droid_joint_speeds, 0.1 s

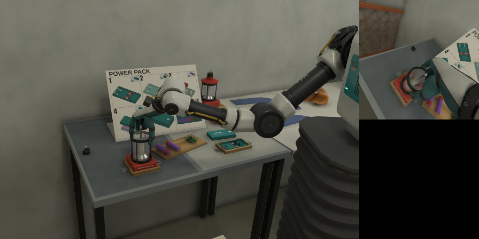R joints 41 -7 66 -23 -73 41, 652 -211 118, 7 11 -99, 81 -59 -1, 46, tips 15 7 124, 15 91 126, 7 45 63, -10 43 55, -22 42 51. Torso joints 381. Base. Camera 543 804 658, -2 -91 -41, -100 0 4

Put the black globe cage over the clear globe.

[0.00, 0.00, -0.01, 0.00, 0.00, 0.00, 0.68, 0.000, 0.000, 0.000, 0.000, 0.000, 0.000, 0.000, 0.000, 0.000, 0.000, 0.000, 0.000, 0.000, 0.000, 0.000, 0.000, 0.000, 0.000, 0.00]
